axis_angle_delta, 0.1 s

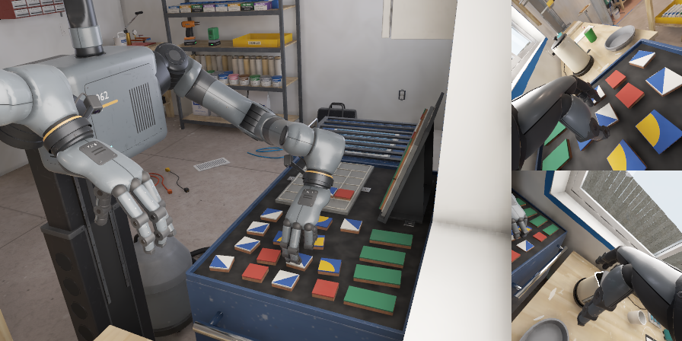R 418 -333 271, -1 0 -100, 100 0 -1, 96, tips 17 -13 122, 29 106 123, 6 107 125, -18 107 121. L 541 2 42, 0 0 -100, 6 100 0, 54, tips 17 -11 124, 27 -82 125, 6 -82 125, -13 -41 67. Base. Camera 845 -728 597, -43 80 -42, 89 45 -7

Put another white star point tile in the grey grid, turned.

right position: 0.0 0.1 0.0; thumb: 0.0 0.0 0.0
left position: 0.0 -0.1 -0.2; rotation: -0.84 -0.54 0.03 0.3; gripper: 5.4; thumb: 0.0 0.0 0.0; index: 0.0 0.0 0.0; ring: 0.0 0.0 0.0
base: 0.0 0.0 0.0
